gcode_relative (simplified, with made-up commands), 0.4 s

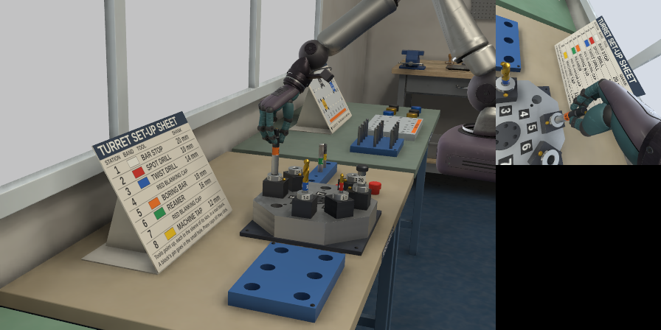R 528 250 218, 0 0 -100, 50 86 0, 10, tips 15 33 124, 24 57 125, 6 58 126, -10 43 56, -22 42 51. Base. Camera -185 1636 590, 48 -83 -27, -86 -50 2

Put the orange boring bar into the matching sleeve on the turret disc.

G91 G1 X-1.3 Y0.9 Z-21.1 A0.0 B0.0 C0.0 S0.0
